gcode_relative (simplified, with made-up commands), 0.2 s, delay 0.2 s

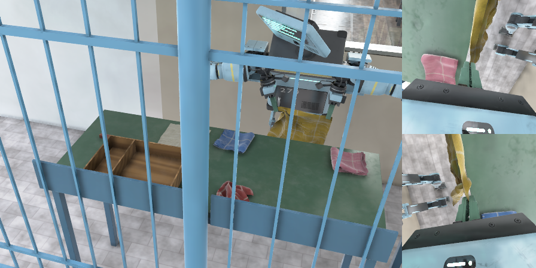R 342 -92 141, 16 38 -91, 98 0 18, 4. L 338 145 141, 17 -12 -98, -99 -1 -17, 2. Base. Camera 2039 36 1170, -79 -23 -58, -28 96 0

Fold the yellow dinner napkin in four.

T1 G91 G1 X18.7 Y-0.5 Z-17.3 A-0.3 B0.1 C0.0 S6.4
T2 G91 G1 X18.7 Y0.3 Z-17.1 A0.0 B0.0 C0.0 S0.0
